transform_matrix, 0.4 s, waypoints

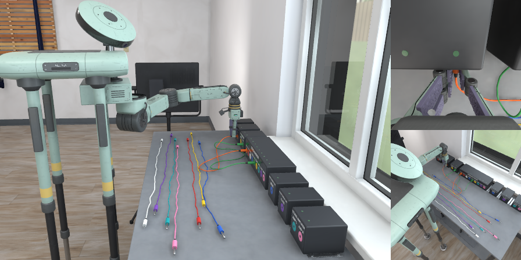R 794 213 53, 1 0 -100, -18 -98 0, 10. Base. Camera 155 -1431 597, 24 93 -29, 97 -25 0
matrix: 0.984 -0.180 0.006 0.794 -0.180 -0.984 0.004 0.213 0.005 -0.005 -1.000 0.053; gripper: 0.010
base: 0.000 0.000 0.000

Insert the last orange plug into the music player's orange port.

matrix: 0.982 -0.188 0.006 0.793 -0.188 -0.982 0.004 0.213 0.005 -0.005 -1.000 0.054; gripper: 0.023
